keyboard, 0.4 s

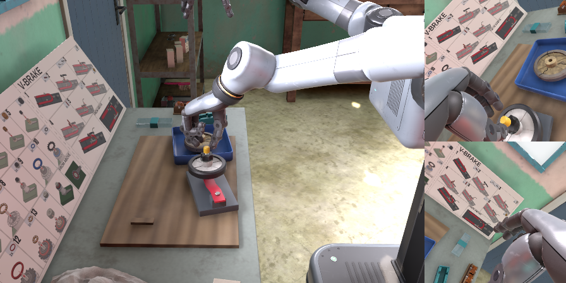R -15 249 1145, 0 100 0, -100 0 3, 96, tips 17 -13 122, 29 106 123, 6 107 125, -18 107 121. L -21 449 796, 0 100 -1, 90 0 -44, 20, tips 17 -29 124, 25 -65 125, 6 -65 124, -13 -41 65. Camera 581, -1 49 87, 100 1 0

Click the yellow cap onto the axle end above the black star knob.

L> f2 x11 thumb 0 -5 0 index -1 8 -1 middle 0 4 0 ring 0 0 1
